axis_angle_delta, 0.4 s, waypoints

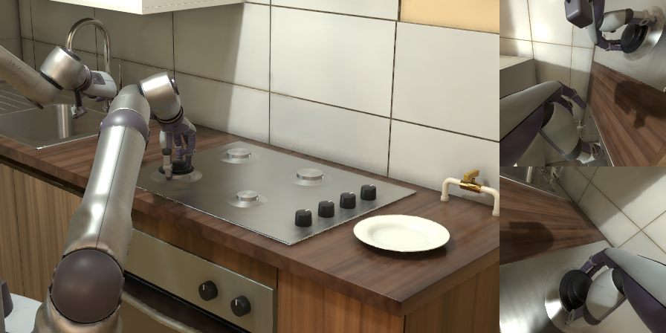R 644 219 22, 1 0 -100, 92 39 1, 80, tips 17 4 138, 27 101 139, 6 101 138, -11 29 81. L 553 411 152, 25 69 -67, -96 24 -11, 42, tips 16 -7 137, 26 -94 138, 6 -36 98, -11 -31 88. Camera -714 -1162 654, 73 61 -31, 65 -76 0

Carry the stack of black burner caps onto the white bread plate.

right position: -0.2 -0.1 0.7; gripper: 6.5; thumb: 0.1 1.8 -0.1; index: -0.1 -1.0 0.0; middle: 0.0 -1.0 -0.1; ring: 0.0 -0.2 -0.8
left position: 0.0 0.0 0.0; gripper: 4.1; thumb: 0.0 0.0 0.0; index: 0.0 0.0 0.0; middle: 0.0 0.0 0.0; ring: 0.0 0.0 -0.1
